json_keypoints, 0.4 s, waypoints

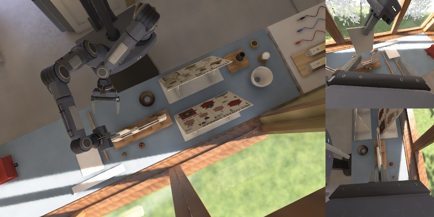R 548 -287 375, 9 53 -84, 99 -16 0, 5. L 418 -270 373, 64 -51 -58, -58 -81 8, 110. Base. Camera 704 -101 1520, -12 7 -99, 56 83 0
{"right": {"points": [537.9, -350.7, 476.2, 535.6, -284.9, 375.1, 560.6, -289.0, 375.0]}, "left": {"points": [341.3, -208.6, 442.9, 380.4, -322.3, 378.4, 455.4, -216.9, 368.5]}, "base": [0.0, 0.0, 0.000]}

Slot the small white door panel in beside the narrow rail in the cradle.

{"right": {"points": [537.8, -351.7, 466.6, 538.2, -286.3, 365.6, 557.9, -289.5, 365.5]}, "left": {"points": [341.4, -208.7, 442.8, 380.4, -322.4, 378.3, 455.4, -217.0, 368.4]}, "base": [0.0, -0.1, 0.000]}
